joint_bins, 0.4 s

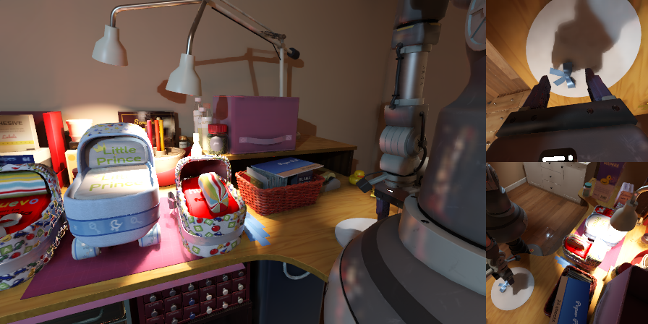R joints 83 55 -5 123 48 -5 7, 19 -393 69, -13 -11 -99, 63 -78 0, 68. Torso joints 206. Camera 179 246 373, 36 -90 -26, -92 -38 2

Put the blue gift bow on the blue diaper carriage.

140 148 137 114 121 119 129 113 128
